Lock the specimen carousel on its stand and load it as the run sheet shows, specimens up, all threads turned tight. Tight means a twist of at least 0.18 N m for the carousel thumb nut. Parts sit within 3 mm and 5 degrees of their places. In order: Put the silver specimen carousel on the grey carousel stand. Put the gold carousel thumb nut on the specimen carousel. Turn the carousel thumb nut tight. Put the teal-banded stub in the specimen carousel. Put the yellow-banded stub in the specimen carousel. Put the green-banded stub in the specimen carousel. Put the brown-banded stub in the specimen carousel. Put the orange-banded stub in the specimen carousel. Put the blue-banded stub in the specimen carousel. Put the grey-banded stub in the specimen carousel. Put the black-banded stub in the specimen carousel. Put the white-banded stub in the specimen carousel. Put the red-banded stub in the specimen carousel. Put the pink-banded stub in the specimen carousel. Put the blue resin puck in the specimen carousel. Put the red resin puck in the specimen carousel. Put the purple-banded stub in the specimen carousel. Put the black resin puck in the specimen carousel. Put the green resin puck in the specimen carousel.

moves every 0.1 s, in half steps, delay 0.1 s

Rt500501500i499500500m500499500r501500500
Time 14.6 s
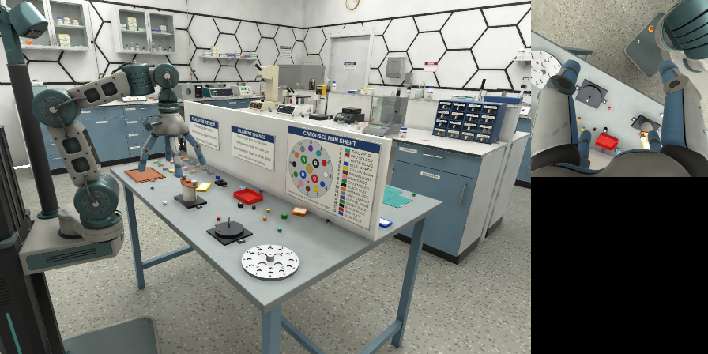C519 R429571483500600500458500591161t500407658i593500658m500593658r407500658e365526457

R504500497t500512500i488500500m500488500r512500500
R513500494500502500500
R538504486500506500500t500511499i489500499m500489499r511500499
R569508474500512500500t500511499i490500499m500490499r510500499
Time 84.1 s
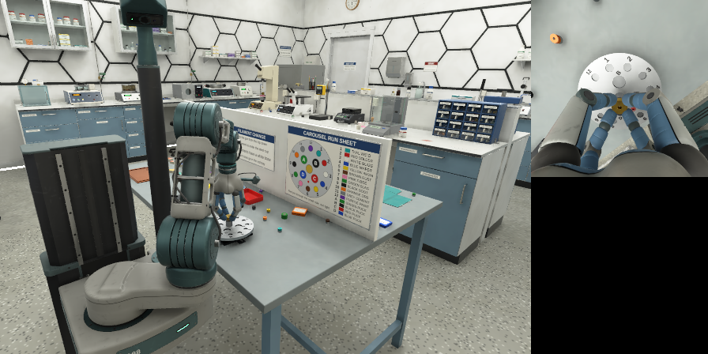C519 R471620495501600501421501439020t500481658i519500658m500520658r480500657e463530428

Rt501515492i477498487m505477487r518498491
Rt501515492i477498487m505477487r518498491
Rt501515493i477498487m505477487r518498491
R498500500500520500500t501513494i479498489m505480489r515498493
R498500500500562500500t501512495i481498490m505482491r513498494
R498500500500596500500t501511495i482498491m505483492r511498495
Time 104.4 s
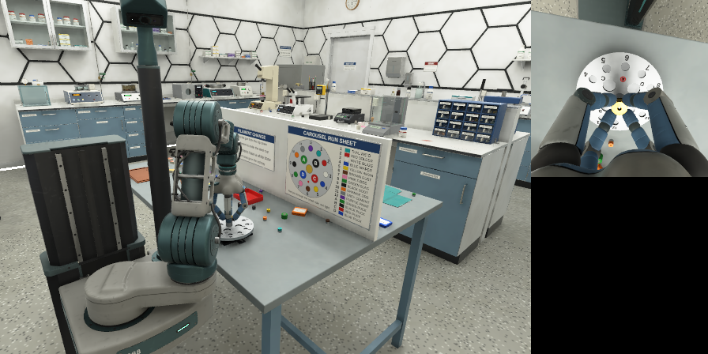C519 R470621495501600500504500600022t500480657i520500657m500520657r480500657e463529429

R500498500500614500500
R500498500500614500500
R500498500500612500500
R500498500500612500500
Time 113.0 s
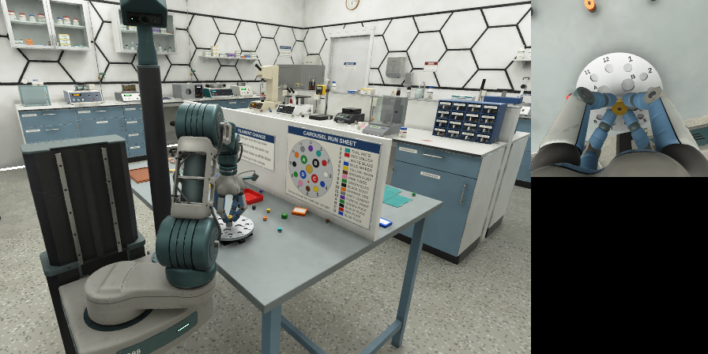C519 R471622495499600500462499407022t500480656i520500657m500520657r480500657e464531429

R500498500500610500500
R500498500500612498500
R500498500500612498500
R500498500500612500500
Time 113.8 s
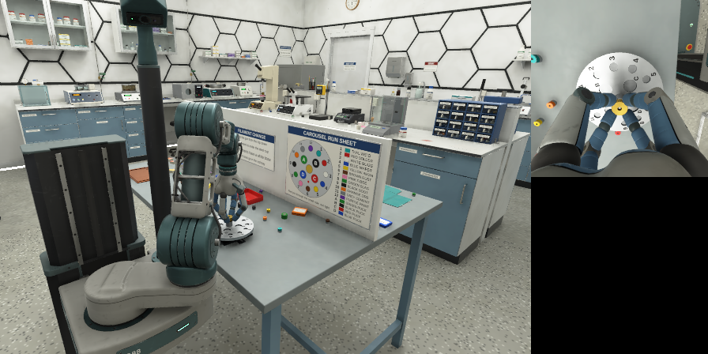C519 R471622495500600500406500535022t500480656i520500657m500520657r480500656e463530429

R500498500500612500500
R500498500500612500500
R500498500500614502500
R500498500500614502500
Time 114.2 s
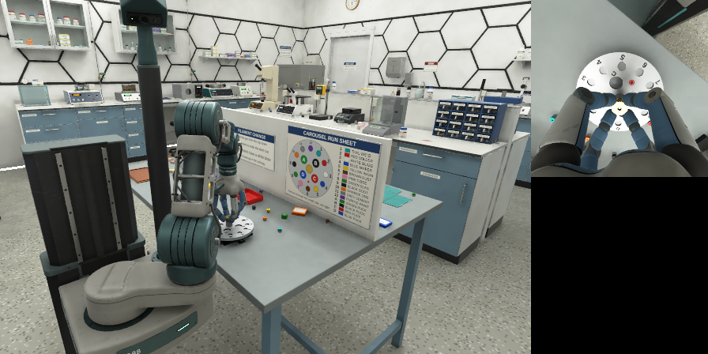C519 R471622495500600500453500588022t500480656i520500657m500520657r480500656e463529429

R500498500500612500500
R500498500500612500500
R500498500500614500500
R500498500500614500500
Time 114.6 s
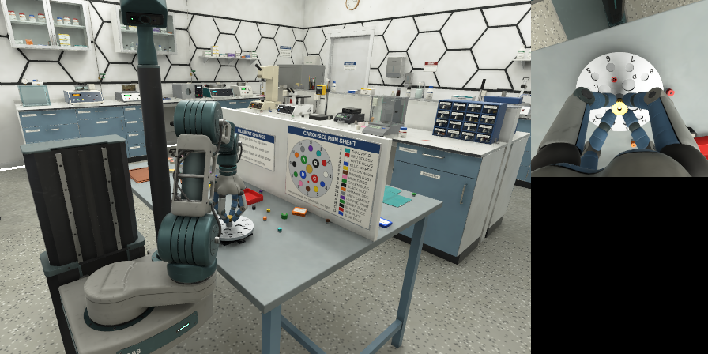C519 R471622495500600500543500590022t500480656i520500657m500520657r480500656e463529429

R500498500500612500500
R500498500500612500500
R500498500500614500500
R500498500500614500500
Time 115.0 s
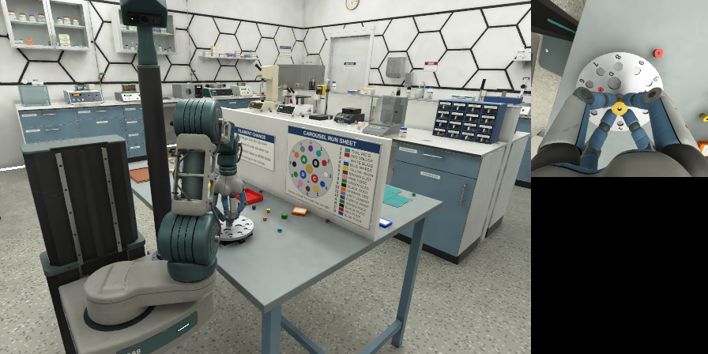C519 R471622495500600500596500530022t500480656i520500657m500520657r480500656e463529429

R500498500500612500500
R500498500500612500500
R500498500500614500500
R500498500500614500500
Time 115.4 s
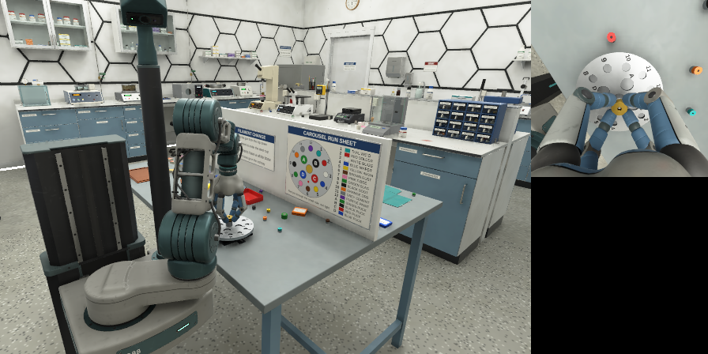C519 R471622495500600500586500450022t500480656i520500657m500520657r480500657e463528430

R500496500500612500500
R500496500500604500500
R500498500500568500500
hold
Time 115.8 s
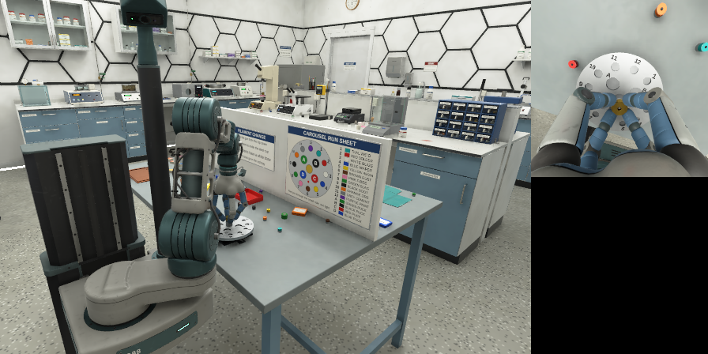C519 R471622495499600500523500403022t500480656i520500657m500520657r480500657e462527430

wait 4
R500496500
Ri490500495m500490496
hold
hold
R500496500t500502499i495500498m500495498r505500498
Rt500499500i500500501m500500499r501500500
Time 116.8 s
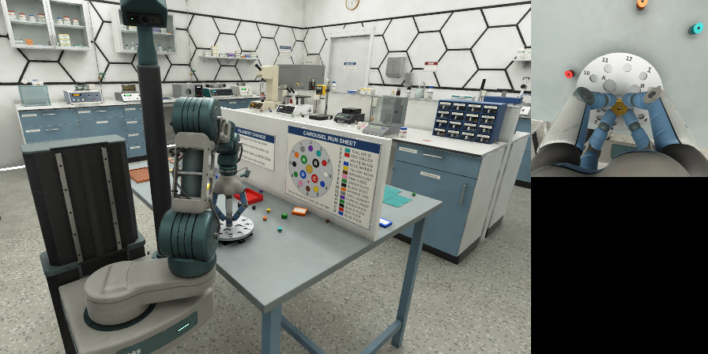C519 R471622495500600500512500401022t500480656i520500657m500521657r480500657e462527430

Rt500498500i502500500m500502500r498500500
Rt500497500i503500500m500502500r497500500
Rt500498500i502500499
Rt500499500
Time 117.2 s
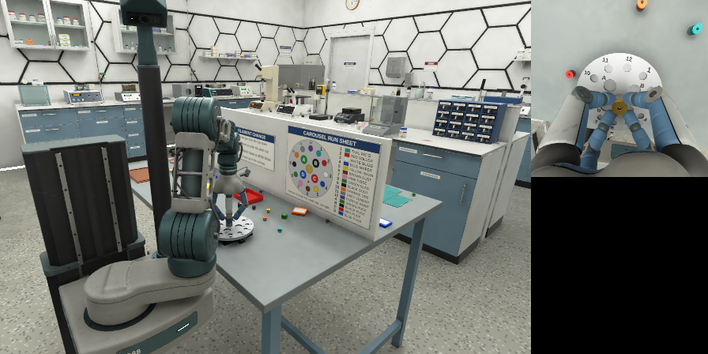C519 R471621496500600500512500401028t500477656i523500657m500523657r477500657e462527430

Ri501500500m500502500
Rt500499501i502500501r499500500
Rt500498501m500502500r498500500
hold
Ri501500500
Rt500499500i501500500
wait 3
R500502500500452498500
R500502500500402498500
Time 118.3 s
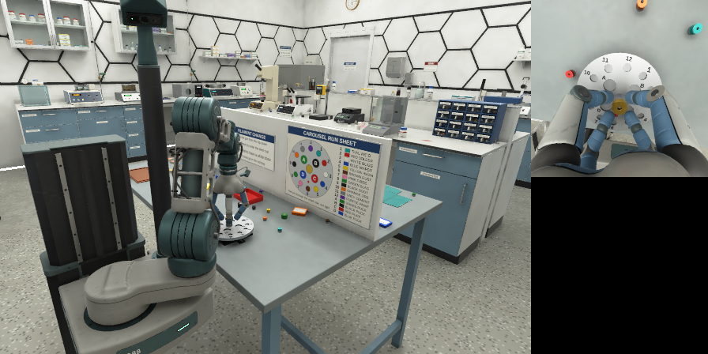C519 R471621495500600500512500401033t500474657i526500657m500525657r474500657e462527430

R500500500500380500500
R500498498500378500500
R498500498500378500500
R498500500500380500500
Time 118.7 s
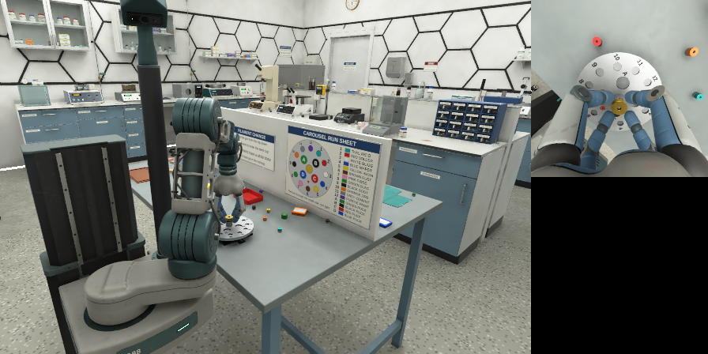C519 R471622495500600500586500448033t500474657i526500657m500526657r474500657e462528430

R500500500500380500500
R500500500500378500500
R500500500500378500500
R500500500498378500500
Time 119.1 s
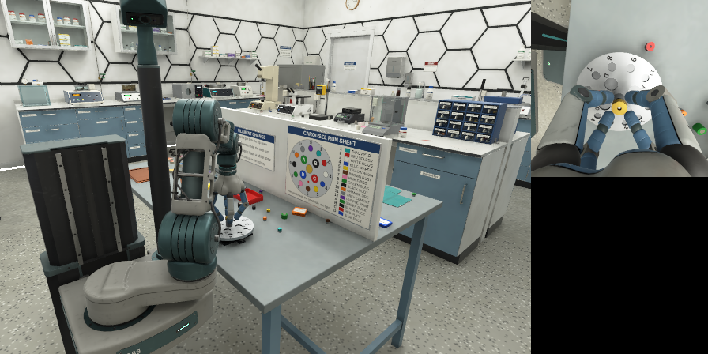C519 R471622495500600500594500534033t500474657i526500657m500526657r474500657e463528429

R500500500498378500500
R500500500500380500500
R500500500500380500500
R500500500500378500500
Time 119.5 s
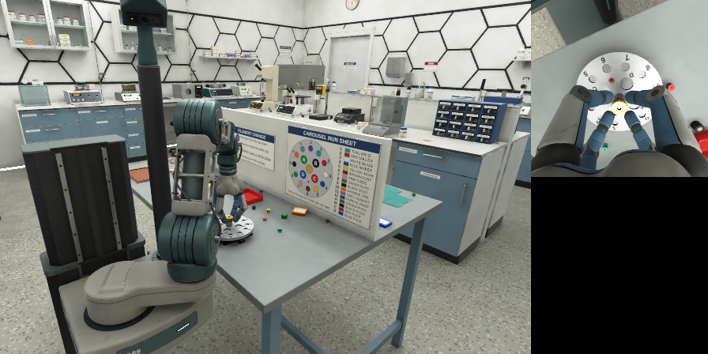C519 R471622495500600500544500590033t500474657i526500657m500526657r474500657e463529429

R500500500500378500500
R500500500500378500500
R500500500500378500500
R500500500500380500500
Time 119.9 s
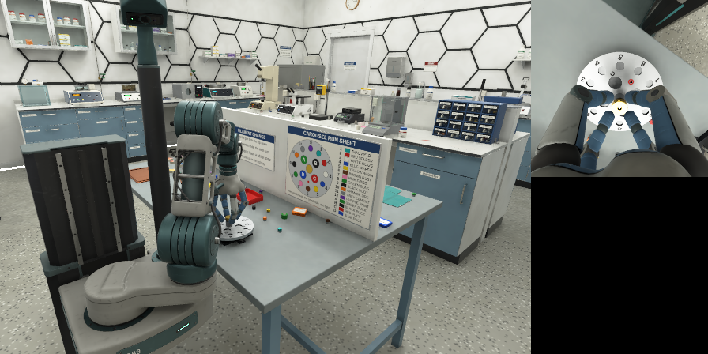C519 R471622496500600500447500585033t500474657i526500657m500526657r474500657e463529429

R500500498500380500500
R500500498500378500500
R500500500500378500500
R500500500500378498500
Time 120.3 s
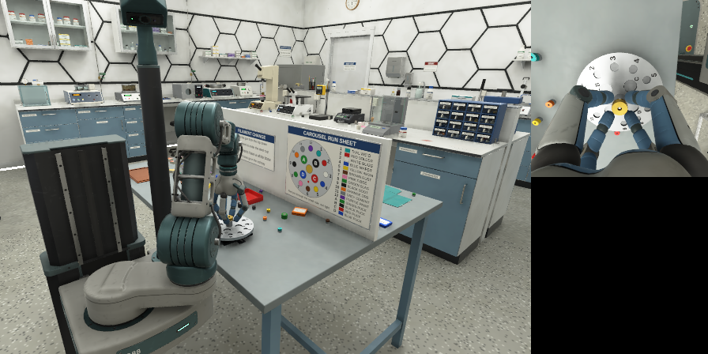C519 R471622495500600500403500524033t500474657i526500657m500526657r474500657e463530429

R498500500500378498500
R498498500500380500500
R500500500500380500500
R500500498500386500500
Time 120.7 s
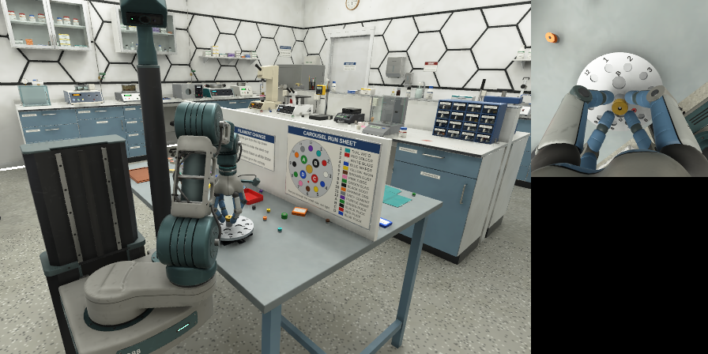C519 R470622496500600500427500431033t500474657i526500657m500526657r474500657e463530429

R500500498500428500500
R500500500500474500500
R500500500500496500500
hold
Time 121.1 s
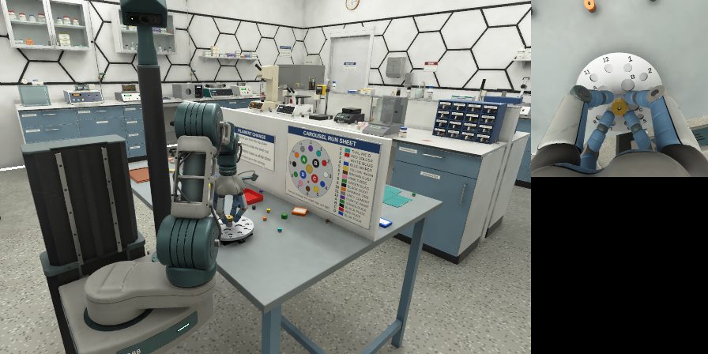C519 R471622495500600500463500407033t500474657i526500657m500526657r474500657e463530429

Rt500505500i495500500m500495500r504500500
hold
Rr504500500
Rt500503499i495500498m500495498r504500499
Rt500505498i491500496m500491496r508500497
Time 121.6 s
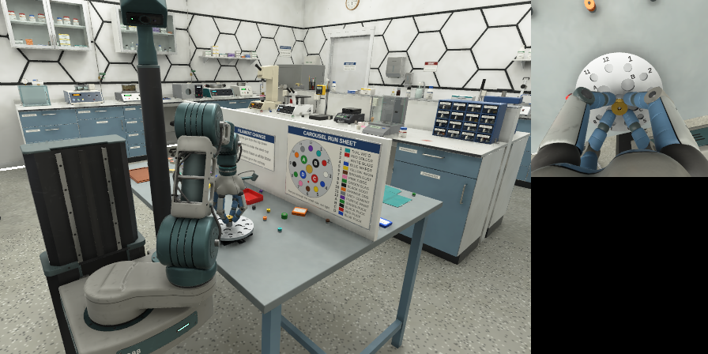C519 R471622495500600500463500407024t500478657i522500658m500522658r478500657e463530429

Ri492500497m500493497r507500497
Rt500504498i493500497r506500497
Rt500503498i494500497r505500497
Rr504500498
Rr505500498
Rt500504499i493500497m500493497r506500498
R500498500500508500500t500505498i491500496m500491496r508500497
R500498500500546500500t500508497i487500494m500487494r512500495
R500498500502586500500t500508496i486500493m500487493r513500494
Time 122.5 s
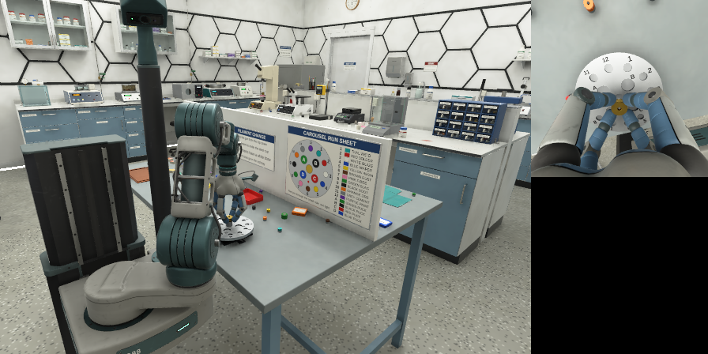C519 R471622495500600500461500408022t500479657i520500657m500520657r479500657e463530429

R500498500502608500500t500509496i485500493m500486493r513500493
R500498500500612500500t500510495i483500491m500484491r515500492
R500498500500614500500t500511494i482500490m500482490r517500490
R500498500500614500500i481500490m500481490r518500491
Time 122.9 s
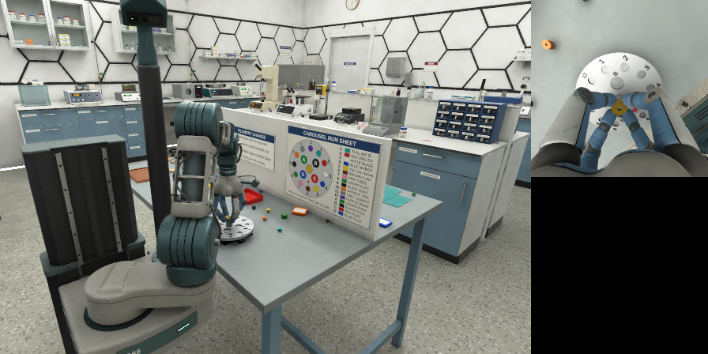C519 R471622495500600500416500446021t500480656i520500657m500520657r480500656e463530429

R500498500500614500500
R500498500500612500500
R500498500500612500500
R500498500500614500500
